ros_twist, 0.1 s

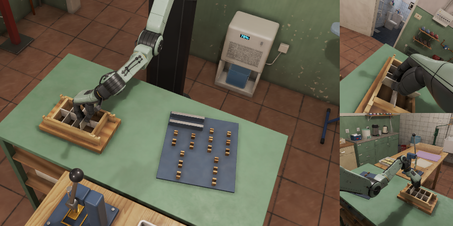R 658 -357 119, 13 -7 -99, -41 -91 1, 0, tips 19 46 149, 31 63 150, 8 65 150, -13 51 67. Base. Camera 1602 -65 1333, -64 4 -77, -2 100 7

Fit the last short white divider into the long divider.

twist: {linear: {x: -0.001, y: -0.001, z: -0.039}, angular: {x: 0.04, y: 0.05, z: 0.00}}
gripper: {position: 0.000}
thumb: {thumb_x: 0.000, thumb_y: 0.000, thumb_z: 0.000}
index: {index_x: 0.000, index_y: 0.000, index_z: 0.000}
middle: {middle_x: 0.000, middle_y: 0.000, middle_z: 0.000}
ring: {ring_x: 0.000, ring_y: 0.000, ring_z: 0.000}
cmd_vel: {linear: {x: 0.000, y: 0.000}, angular: {z: 0.00}}
